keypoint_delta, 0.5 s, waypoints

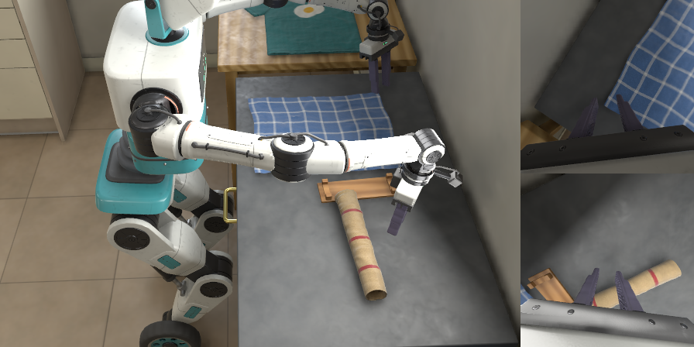R 317 1132 920, -11 99 -1, -47 -6 -88, 37. L 364 1155 1499, 14 98 -15, -73 0 -68, 42. Base. Camera 1962, -1 72 70, 100 1 0

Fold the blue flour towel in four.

R504484549539495517483504558 L500500500 B500500500
